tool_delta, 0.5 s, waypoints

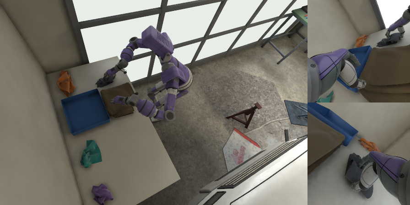R -221 1447 1002, -20 98 -8, -90 -21 -38, 52, tips 15 14 124, 21 81 126, 3 80 125, -13 79 122. L -105 1305 665, -16 99 5, 94 17 -31, 51, tips 15 -14 124, 21 -80 126, 4 -80 126, -12 -81 122. Base. Camera 1469, 13 87 47, 99 -15 0

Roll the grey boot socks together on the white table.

R500506503496500500485t500507500i500491500m501491500r500493500 L500500500500500500501t500500500i500501500m500501500r500501500 B500500500
